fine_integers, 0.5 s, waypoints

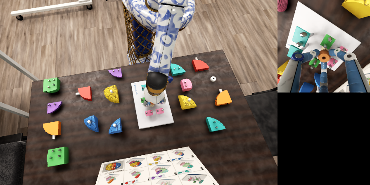R 500 -263 835, -6 2 -100, 96 -26 -6, 31, tips 0 -22 147, 20 12 146, -21 13 147. Base. Camera 718 -415 1566, -36 14 -92, 43 90 -3
49956,-26256,83487,-24552,-18748,527,3059,0,-2170,14703,1993,1232,14629,-2124,1271,14700,0,0,0

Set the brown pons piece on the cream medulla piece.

49946,-26258,80434,-24554,-18749,529,1561,0,-839,14177,668,506,14073,-500,83,13875,-16,1,0
